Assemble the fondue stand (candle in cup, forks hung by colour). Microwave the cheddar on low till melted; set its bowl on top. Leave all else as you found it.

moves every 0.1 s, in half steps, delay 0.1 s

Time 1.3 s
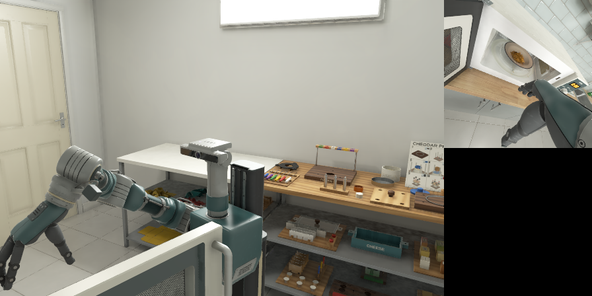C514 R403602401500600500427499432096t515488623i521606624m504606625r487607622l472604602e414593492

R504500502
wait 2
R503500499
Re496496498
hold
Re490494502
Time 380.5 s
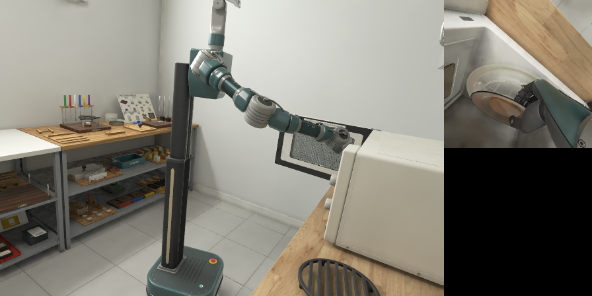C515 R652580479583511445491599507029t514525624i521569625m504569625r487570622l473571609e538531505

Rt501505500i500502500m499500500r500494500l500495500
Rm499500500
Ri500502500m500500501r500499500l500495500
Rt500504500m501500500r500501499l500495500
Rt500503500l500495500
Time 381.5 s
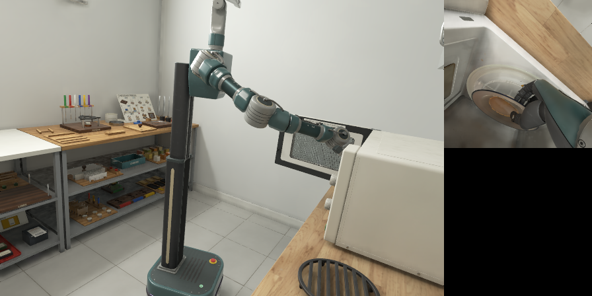C515 R652580479583511445491599506023t515534624i521573625m504571625r487568621l473561609e538531505

Rt500503500i500501500
Rt500503500
Rt499503500
Rt499503500
Rt500503500
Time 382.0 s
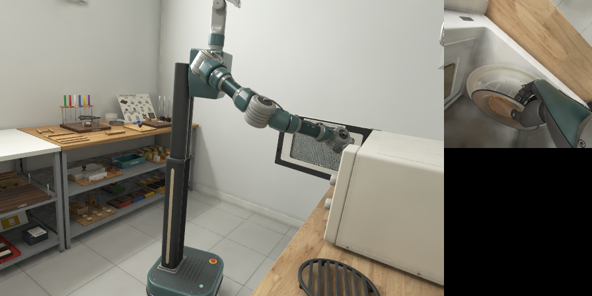C515 R652580479583511445491599506019t515538624i521574625m504571625r487569622l473564609e538531505

Rt500503500
Rt500499500l500506500
Rt501510496i500494499m500496499r500498500
Rt503523488i499486497m500492497r501497499
Rt505535479i499480495m500488496r501495499l500501500
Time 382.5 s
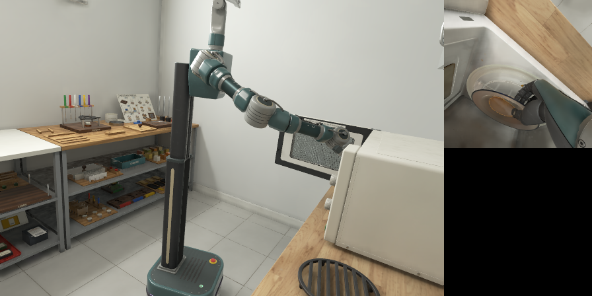C515 R652580479583511445491599506015t515542624i521573625m504571625r487569622l473568609e538531505

Ri499483495r501495499l500498500
R497496503500500500500t504524484m500489496r500495499
Ri500483495
Rr500495499
R496494505496500494500
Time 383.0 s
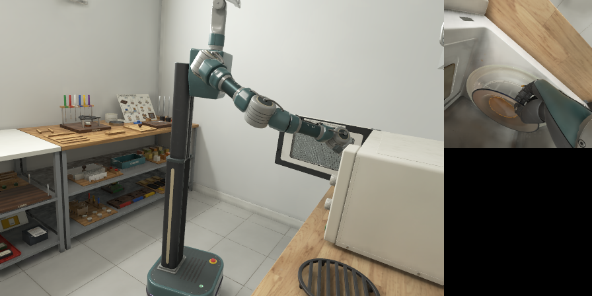C515 R652581479583512445490599507000t516553619i520568624m504568624r488566621l473567609e538531505

R495492507488500487500t504524484i499483494l500499500
R493492508483498483500
R493492508482498480500
R493490508482498480500t504526483r500498499
R493490508482500480500i500483495r500501500
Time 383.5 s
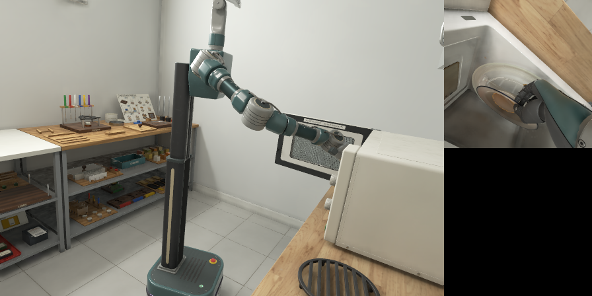C515 R652579479583498445500600497001t517552620i520567624m504568624r488564621l473567609e535533504

R495490509481500478500
R495488507481498478500t504529481r500499500
R495490507485498484500
R496492505
hold
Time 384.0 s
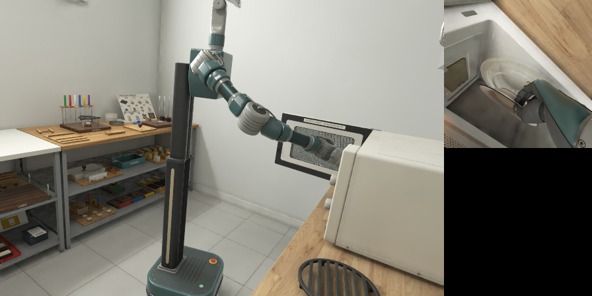C515 R651577480582478447515597483003t517551621i520568624m504569624r488564621l473566609e532538505

hold
R481486512496500494500
R462480522495498492500
R449478528495498492500
R448480530494498493500
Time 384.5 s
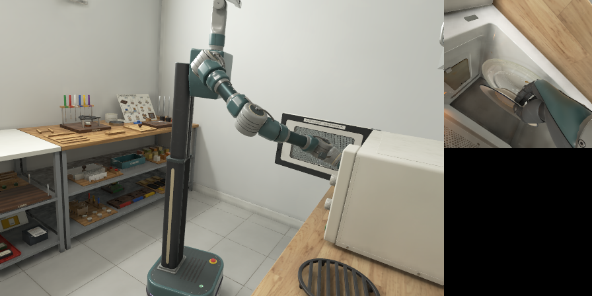C515 R647575483582476448517597481003t517551621i520568624m504569624r488564621l473566609e528539502

R443484538494498493500
R431490547
R421494551t503529480m501488497
R414494553
R412496552
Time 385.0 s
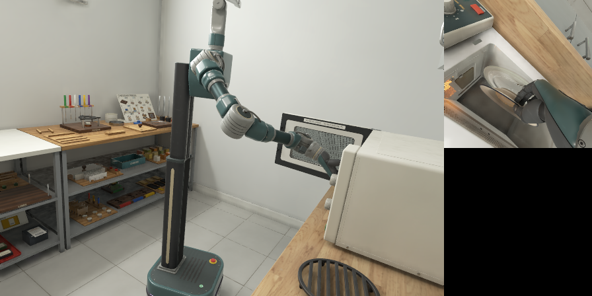C515 R631573493583474450518596480003t517551621i520568624m504569624r488564621l473566609e516541495

R413496550e455506483
R411496548e456504486
R411496550e457506490
R409498549e458508493
R411498550
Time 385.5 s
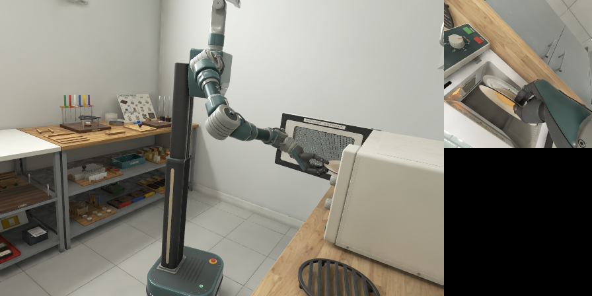C515 R608573506583474450519596480003t516551621i520568624m504569624r488564621l473566609e503542491

R411498550
R413496548
R422498543
R436496534
R462498522
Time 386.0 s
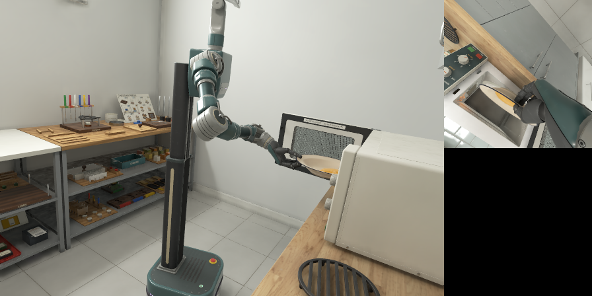C515 R585573518583474450518596480003t516551621i520568624m504569624r488564621l473566609e493544490

hold
hold
hold
R499496502498500495500
hold
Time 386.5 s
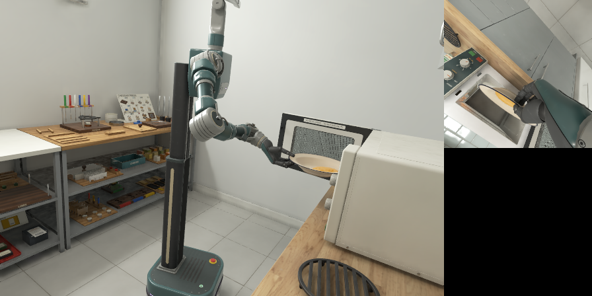C515 R581573520582473450519596480003t516551621i520568624m504569624r488564621l473566609e491545491

R497496503496500494500
hold
Rt502529480r500499500
hold
B498501497
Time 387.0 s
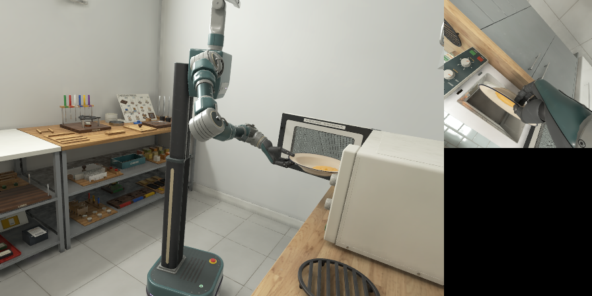C515 R581573520582472450520596479003t516551621i520568624m504569624r488564621l473566609e491545491

Rr499500500 B494503491
B488506483
B483509477
R496496505 B479512470
B475515464
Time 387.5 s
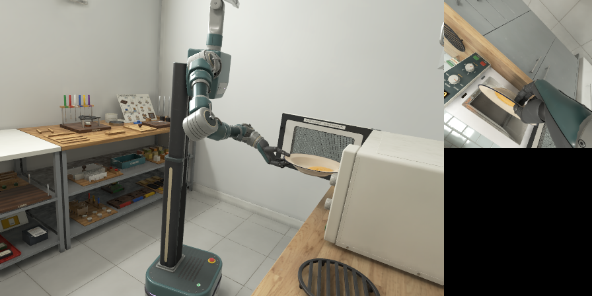C515 R574573519580472447519596478003t516551621i520568624m504569625r487565622l473566609e483545493

B471517458
B467519453
B463522447
B460525441
B457527436
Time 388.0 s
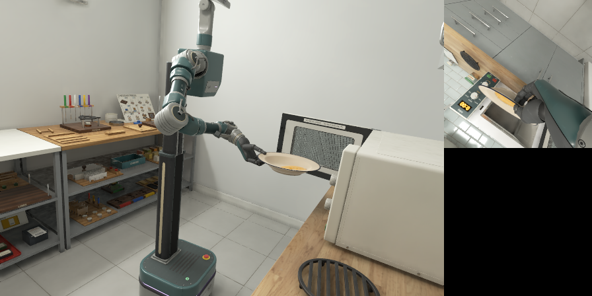C515 R548573519571472435515596475003t516551621i520568624m504569625r486565622l473566609e454546508

B454528432
B451530428
B448532424
B446534420
B445535418
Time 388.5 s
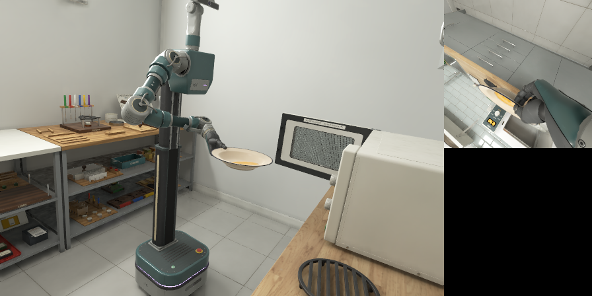C515 R507573527552472419509596472003t516551621i520568624m504569625r486565622l473566609e414546540

B444536416
B442537414
Rt503530479i500483495m500489497r501499500 B441538412
B441538411
B441538412
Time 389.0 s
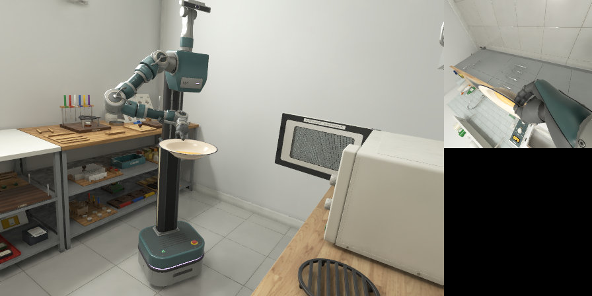C515 R462573551525472407500596471003t516551621i520568624m504569625r487565622l473566609e377546591

B441538412
B441538413
B442537414
B444536416
B446535419
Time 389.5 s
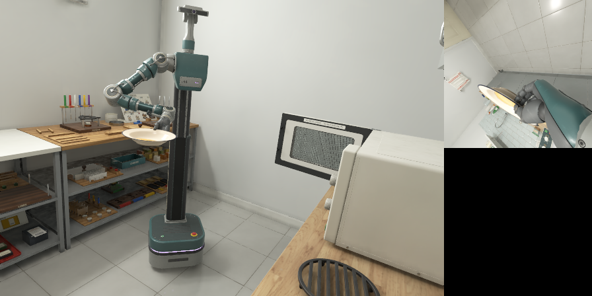C515 R425573588495472404490596472003t515551621i520568624m504569625r487565622l473566609e357546653

B447533422
B449531425
B452530428
B455528433
B457526438
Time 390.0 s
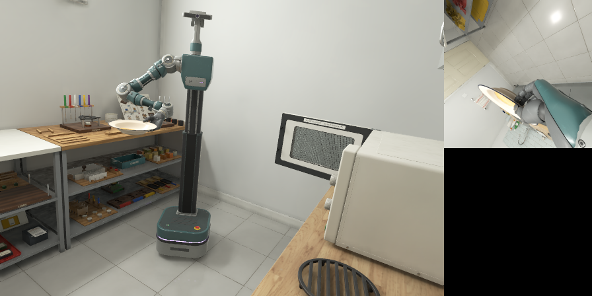C515 R403573630468472410483596476003t515551621i520568624m504569625r487565622l473566609e356546711

R502496501496500500500 B460523443
R502496501 B464521447
B469519453
B473516460
R503498499 B476513466
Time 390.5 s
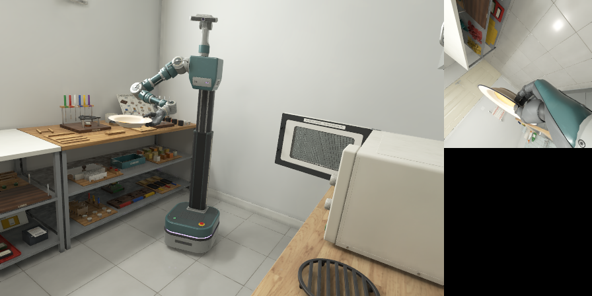C515 R396573663450472418479596480003t515551621i521568624m504569625r487565622l473566609e366545752

B480511472
B485509479
B490506486
B495502492
B498498495
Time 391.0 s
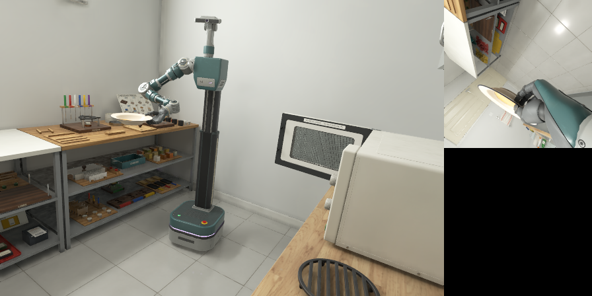C515 R395573678443472423477596482003t515551621i521568624m504569625r487565622l473566609e374545770

B498492490
B496484478
B494475465
B491467454
B489461445
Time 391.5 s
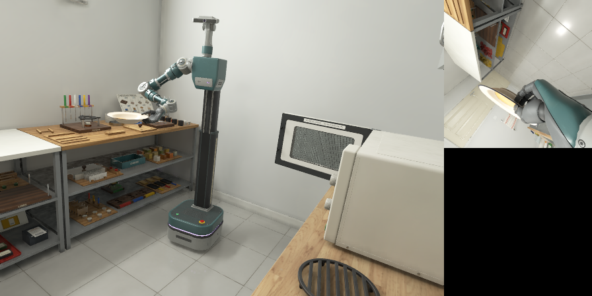C515 R385573687438472427476596483003t515551621i521568624m504569624r487565622l473566609e369545781

B488456439
B487453434
B486451432
B485451431
B486452433
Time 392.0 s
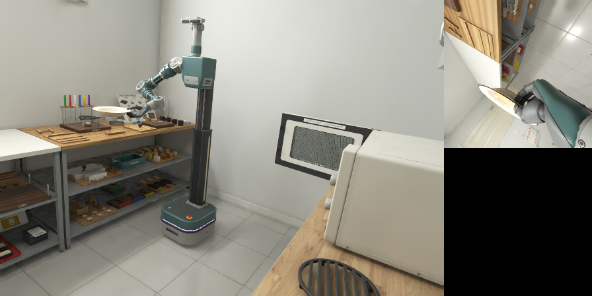C515 R350573727423472442473596489003t515551621i521568624m504569624r487565622l473566609e356545822

B487455437
B489460443
B491466451
B493472461
B495480472
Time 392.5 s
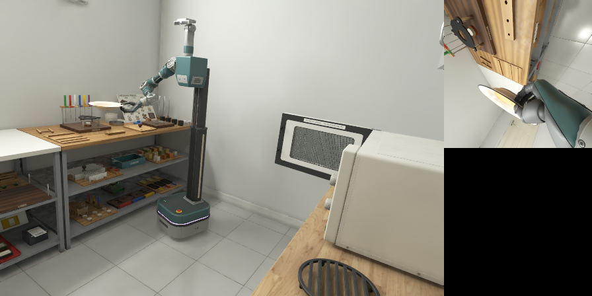C515 R326573774413472461471596495003t515551621i521568624m504569625r487565622l473566609e352546864

B497488484
hold
hold
hold
hold
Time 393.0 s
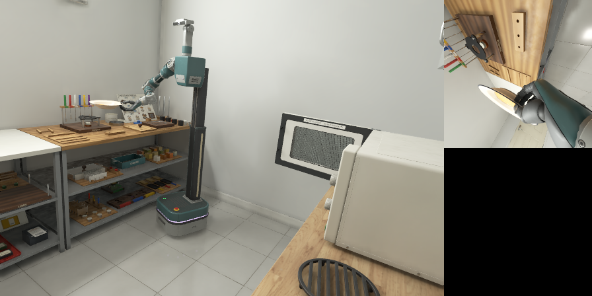C515 R322573786411472465471596497003t515551621i521568624m504569625r487565622l473566609e353546875

hold
hold
hold
hold
hold
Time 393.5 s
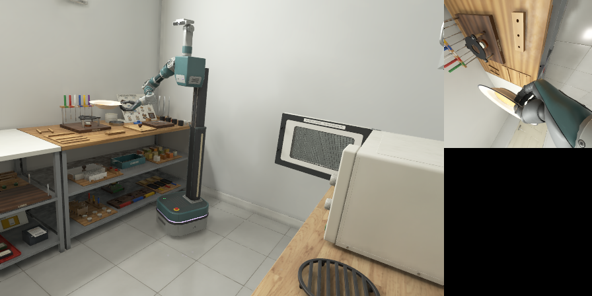C515 R322573786411472466471596497003t515551621i521568624m504569625r487565622l473566609e353545875

hold
R486508514499510504500
R472520530497520503500t504530478m501489498r500499499
R462526539497526503500
R462524539499528504500r500498499
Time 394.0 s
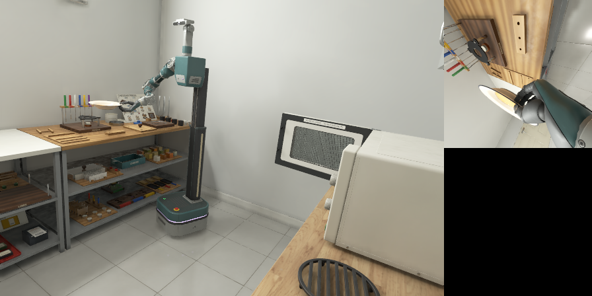C515 R319575789408472472471596498003t515551621i521568624m504569625r487565622l473566609e353546875

R461524536499528504500r500496499
R462526537497526503500
R462526537497526503500
R462524539499526504500
R461524536499526504500r500499500
